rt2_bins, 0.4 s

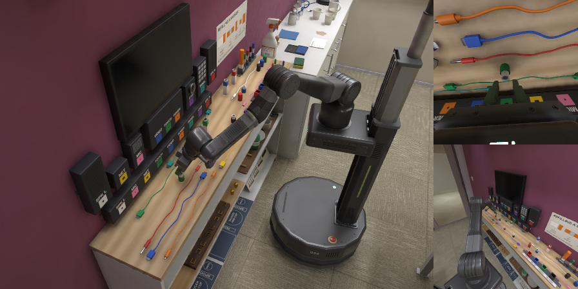R 659 506 63, 41 -8 -91, 17 99 0, 30. Base. Camera 250 1438 1113, 19 -71 -67, -96 -26 0

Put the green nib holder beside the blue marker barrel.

0 129 128 118 128 128 128 186 128 128 128
